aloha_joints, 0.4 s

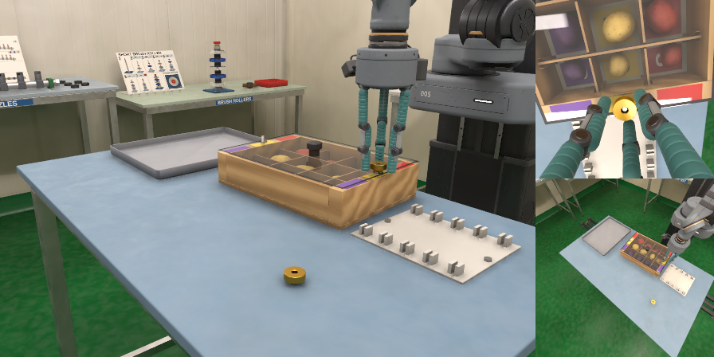R joints -47 61 19 138 -6 27 -148, 411 56 96, 0 0 -100, -80 -60 -1, 37. Torso joints 793. Base. Camera 1073 562 336, -59 -74 -32, -78 63 0
[-0.824, 1.067, 0.324, 2.408, -0.107, 0.470, -2.590, 0.29, 0.793, 0.000, 0.000, 0.000]

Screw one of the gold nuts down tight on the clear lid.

[-0.858, 1.106, 0.333, 2.391, -0.118, 0.478, -2.247, 0.00, 0.793, 0.000, 0.000, 0.000]
